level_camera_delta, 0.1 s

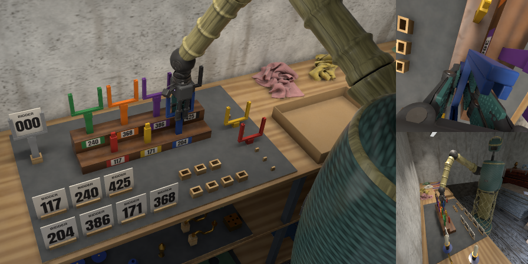R 8 973 1209, 0 100 0, -46 0 89, 17. Base. Camera 1121, 5 66 75, 100 -8 0

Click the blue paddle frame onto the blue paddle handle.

R500499499500500500518 B500500500
